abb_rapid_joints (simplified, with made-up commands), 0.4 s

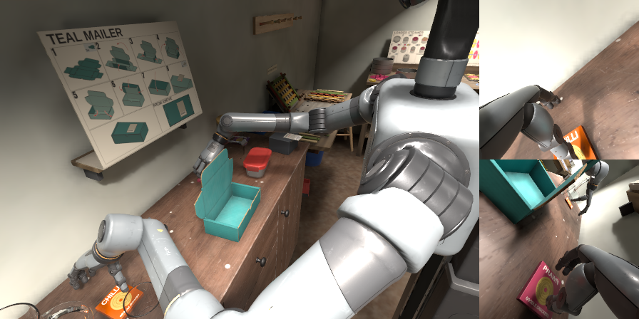R joints 42 41 -34 71 82 -61 -77, 690 -216 41, 34 -4 -94, 8 100 -1, 51, tips 17 16 124, 27 83 125, 6 84 124, -16 83 121. L joints 32 52 -43 88 30 -59 46, 665 327 40, -2 12 -99, -99 -10 1, 96, tips 17 11 122, 29 -104 124, 6 -105 125, -18 -105 121. Torso joints 663. Base. Camera 155 559 626, 39 -78 -49, -90 -43 -4
T_ROB_R: MoveAbsJ [42.1,40.7,-33.9,70.9,82.4,-60.8,-76.6], v10, fine, tool0;
T_ROB_R: g_MoveTo 50.9;
T_ROB_R: Set_thumb [17.3,16.1,123.6];
T_ROB_R: Set_index [26.9,83.2,124.8];
T_ROB_R: Set_middle [5.6,83.8,124.2];
T_ROB_R: Set_ring [-15.8,83.0,121.2];
T_ROB_L: MoveAbsJ [32.2,52.0,-42.9,87.8,29.6,-59.3,46.0], v10, fine, tool0;
T_ROB_L: g_MoveTo 96.0;
T_ROB_L: Set_thumb [17.1,11.5,122.0];
T_ROB_L: Set_index [28.8,-103.7,124.3];
T_ROB_L: Set_middle [5.6,-105.1,124.6];
T_ROB_L: Set_ring [-17.8,-105.2,121.0];
Set_torso [662.7];
Set_base [0.0,0.0,0.0];

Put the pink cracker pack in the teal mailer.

T_ROB_R: MoveAbsJ [42.3,41.1,-33.6,71.7,82.5,-61.4,-76.0], v20, fine, tool0;
T_ROB_R: g_MoveTo 62.5;
T_ROB_R: Set_thumb [16.6,7.6,123.2];
T_ROB_R: Set_index [26.9,86.2,124.8];
T_ROB_R: Set_middle [5.6,86.4,124.3];
T_ROB_R: Set_ring [-15.9,86.4,121.2];
T_ROB_L: MoveAbsJ [32.6,50.4,-44.0,83.7,27.2,-58.2,46.3], v60, fine, tool0;
T_ROB_L: Set_thumb [17.0,11.4,122.0];
T_ROB_L: Set_index [28.8,-104.3,124.1];
T_ROB_L: Set_middle [5.6,-104.9,124.6];
T_ROB_L: Set_ring [-17.9,-105.0,120.9];
